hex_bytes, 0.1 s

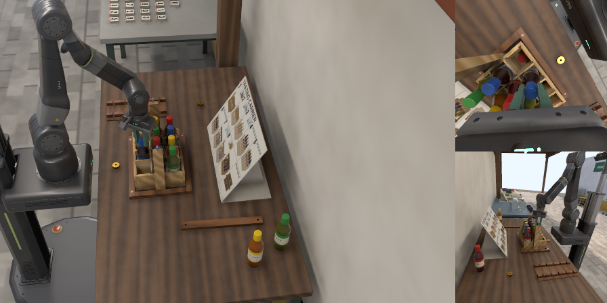R -267 1333 1364, 0 100 0, -91 0 41, 25. Base. Camera 1500, 3 71 70, 100 -4 0

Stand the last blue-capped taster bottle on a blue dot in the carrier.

8008008008008008008BD800800800
